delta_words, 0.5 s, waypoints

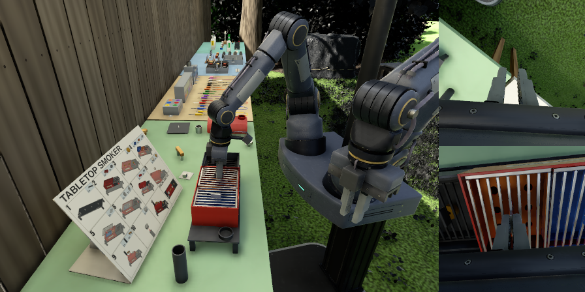R -4 537 780, -3 100 0, -8 0 -100, 3. L 257 377 411, 0 100 0, 55 0 -84, 16. Base. Camera 675, 0 48 88, 100 1 0

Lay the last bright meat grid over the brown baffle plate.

R left 1 down 4 tipright 2 open 12 L right 0 B500500500
